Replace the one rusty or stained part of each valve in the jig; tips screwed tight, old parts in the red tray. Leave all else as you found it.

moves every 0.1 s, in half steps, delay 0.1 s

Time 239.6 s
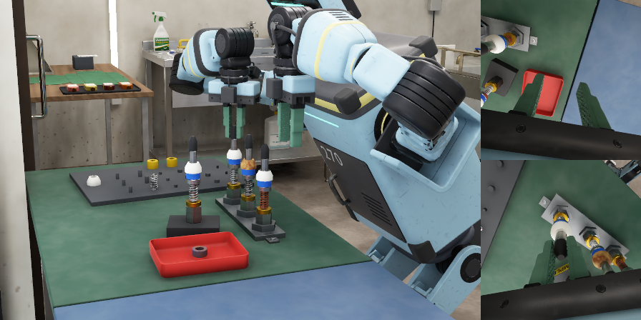C516 R494593638500600500590500457017e462565703 L522579561500600500536500407045e569548506

R498500501501612502500
R498500501501612502500e508468514
R498500501501612502500
R498500501501610502500e510466513
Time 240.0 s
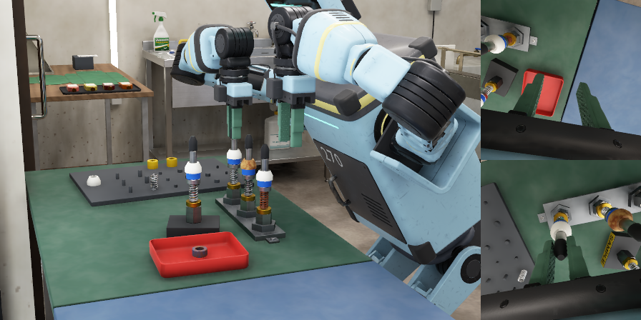C516 R495593638500600500528500404017e463558707 L522579561500600500536500407045e569548506

R498500501501610502500
R498500501503612500500
R498500501503612500500e513466510
R498500501501612502500
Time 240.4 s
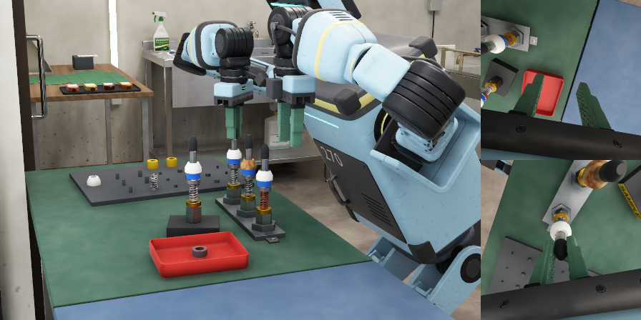C516 R494593638500600500448500415017e465552709 L522579561500600500536500407045e569548506

R501500502501612502500
R500500500501610502500e515466509
R498500501502610499500
R498500501502612499500
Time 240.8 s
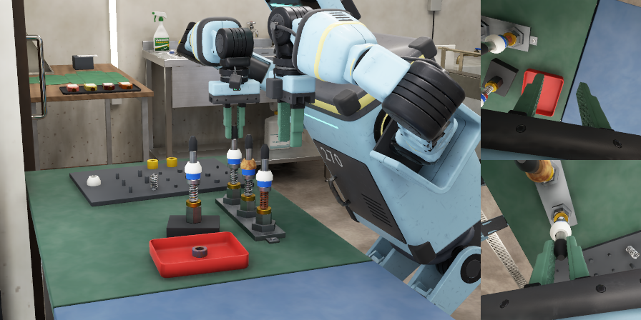C516 R494593638500600500402500482017e469545711 L522579561500600500536500407045e569548506

R500500500501612502500e518464506
R500500500501612502500
R500500500501610502500e521464504
R498500501502610499500
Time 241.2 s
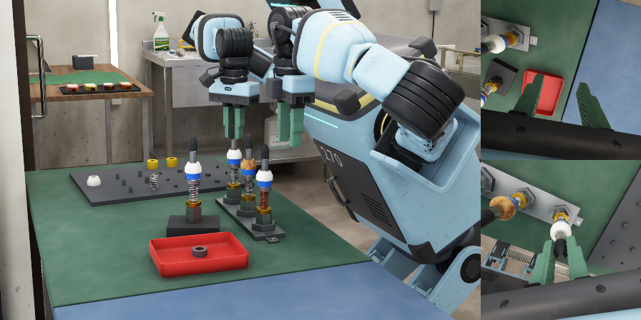C516 R494593638500600500421500561017e472538713 L522579561500600500536500407045e569548506

R498500501502612499500e524464504
R500498500501610502500
R500498500501608502500
R500498500500604500500
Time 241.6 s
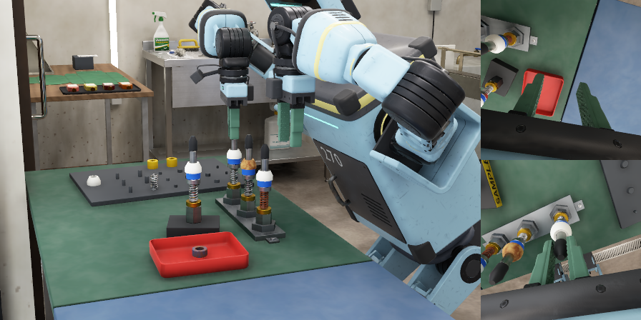C516 R494594638500600500492500600017e477530713 L522579561500600500536500407045e569548506

R498498501500604500500
R500498500500606500500
R500498500500578500500
R500498500501534502500
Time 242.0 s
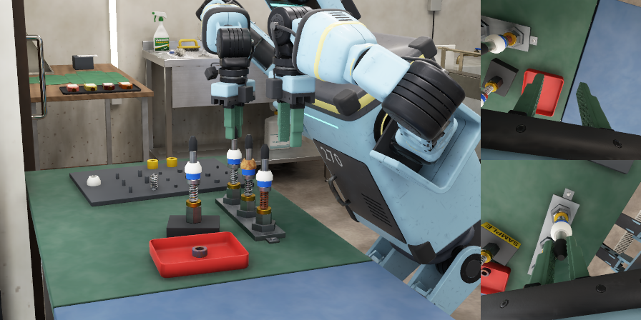C516 R494594638500600500565500576017e482524714 L522579561500600500536500407045e569548506

hold
hold
R500498500500454500510e462546500
R500500500500408500500
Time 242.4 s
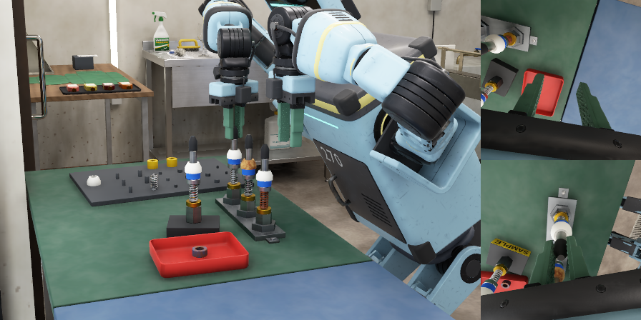C516 R494594638500600500576500565017e483523713 L522579561500600500536500407045e569548506

R497500502500390500500
R498500501500390500500
R502500499500390500500
R502502499500390500500
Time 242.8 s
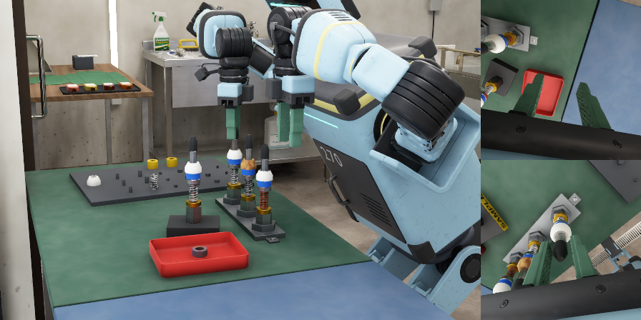C516 R494593638500600500511500599027e474534713 L522579561500600500536500407045e569548506

R500502500500390500500e482530494
R500500500500390500500
R501500502500390500500
R500502500500390500500e485530494
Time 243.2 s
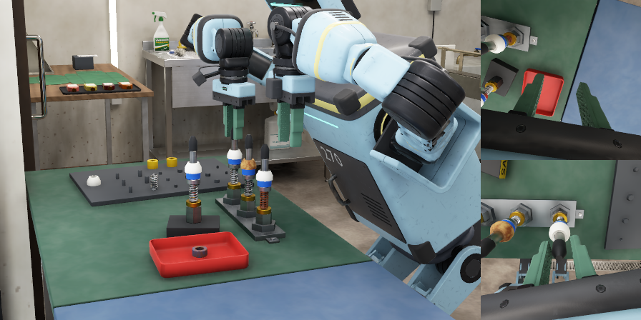C516 R494593638500600500434500575027e470542712 L522579561500600500536500407045e569548506

R500502500500388500500
R500500500499388498500
R500500500499390498500e488530492
R500500500500390500500
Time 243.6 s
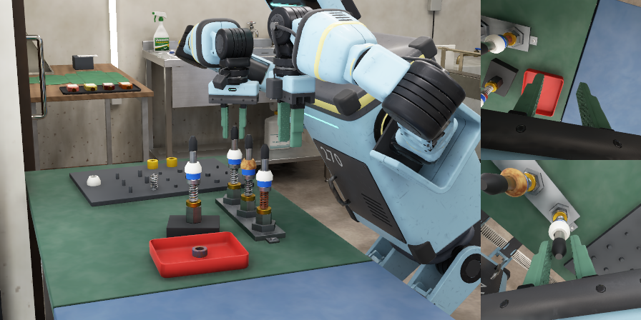C516 R494593638500600500400500501027e467549710 L522579561500600500536500407045e569548506

R502500499500390500500
R500502500500404500473e491524495
R500502500500480500500
R500500500500558500500
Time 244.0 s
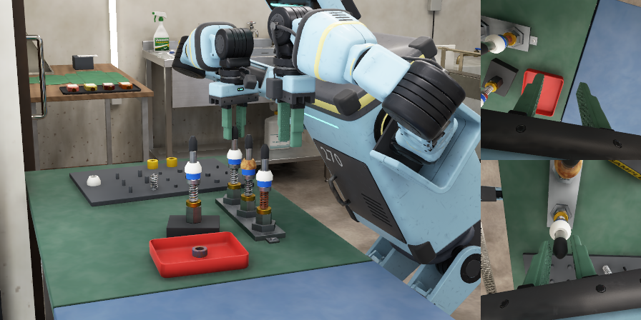C516 R494594638500600500429500430025e464555708 L522579561500600500536500407045e569548506

R500500500500594500500
R500500500500602500500e512470511
R500498500500600500500
R500498500500600500500
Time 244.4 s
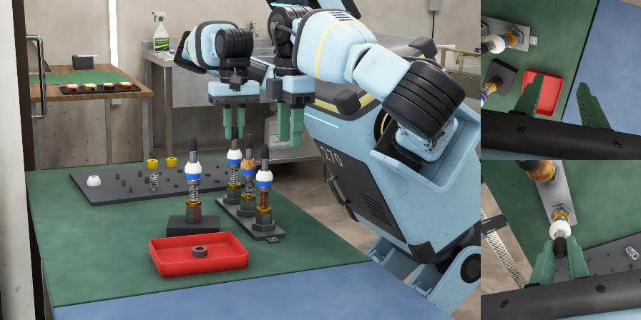C516 R494594638500600500402500480017e466550709 L522579561500600500536500407045e569548506

R500498500501602502500e513470507
R500498500501598502500
R497498500501582502500
R497498500501566502500e511476504
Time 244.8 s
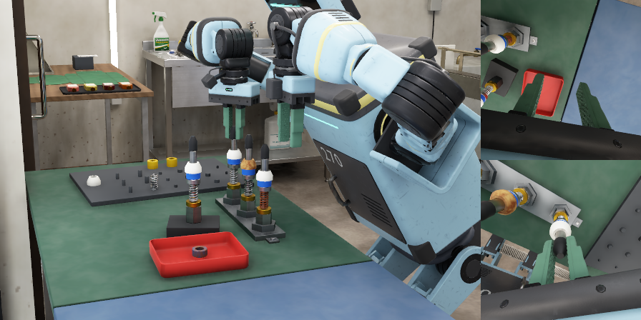C516 R495594638500600500415500552017e469545711 L522579561500600500536500407045e569548506

R498498501500558500500
R500498500501554502500
R500498500501554502500
R500498500501556502500e499502498
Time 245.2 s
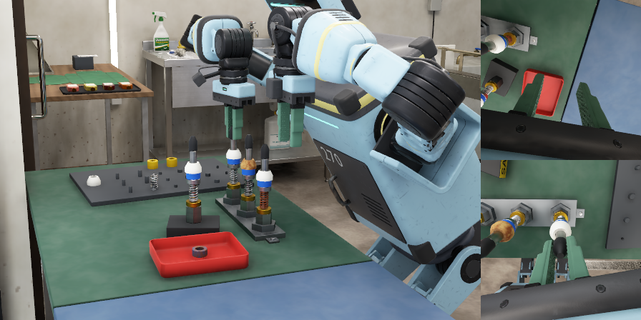C516 R494594638501600500447500585017e471541712 L522579561500600500536500407045e569548506

R498498501501556502500
R498498501501556502500
R498498501500556500500
R500498500500552500500e496506498
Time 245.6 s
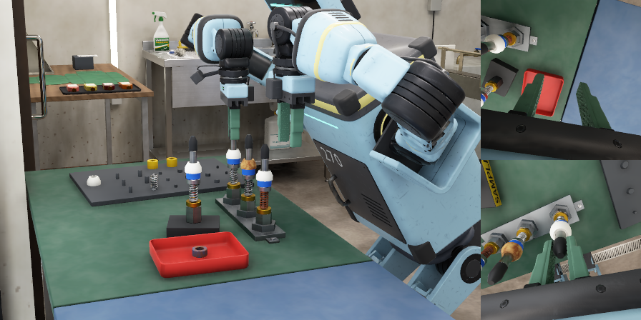C516 R494594638500600500486500599017e471540712 L522579561500600500536500407045e569548506

R500498500501540502500
R500500500501528502500
R500500500500520500500
R501500502500518500500
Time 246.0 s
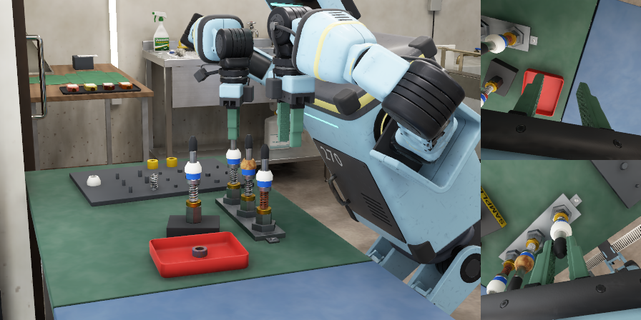C516 R494594638500600500516500599017e471540712 L522579561500600500536500407045e569548506

R500500500502520499500
R500500500502520499500
R500500500500520500500
R500500500500498500500
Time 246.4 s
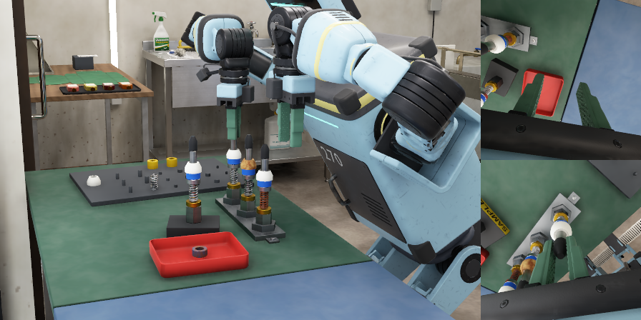C516 R494594638500600500529500596017e471539712 L522579561500600500536500407045e569548506

hold
hold
hold
hold
R500500500500500500516
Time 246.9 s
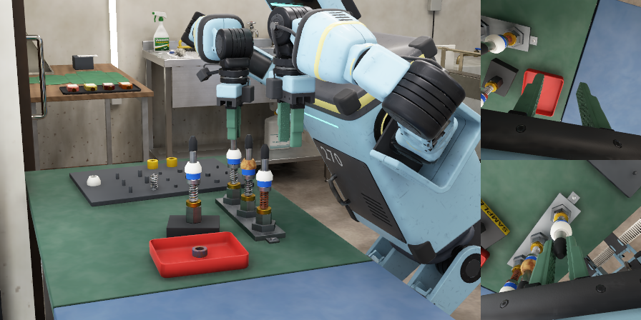C516 R494594638500600500528500596017e471539712 L522579561500600500536500407045e569548506

hold
hold
hold
R500498500
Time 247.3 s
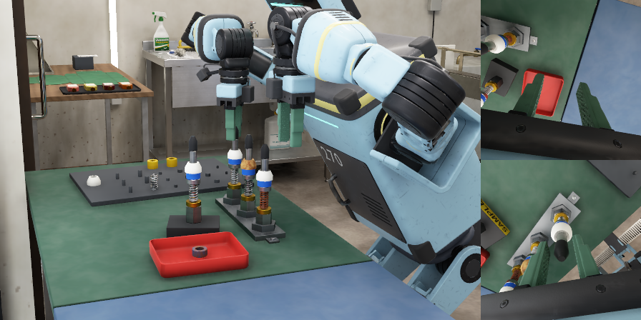C516 R494594638500600500529500596033e471539712 L522579561500600500536500407045e569548506

R500480500
R500460500
R502442493500502500500e504490492
R508434484500508500500e503488478
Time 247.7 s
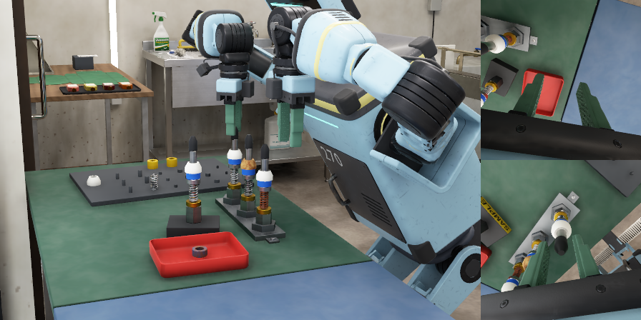C516 R494589638500600500529500596033e472538712 L522579561500600500536500407045e569548506

R516452459500520500500
R525478435500532500500
R530494422500538500500
R529500424500540500500
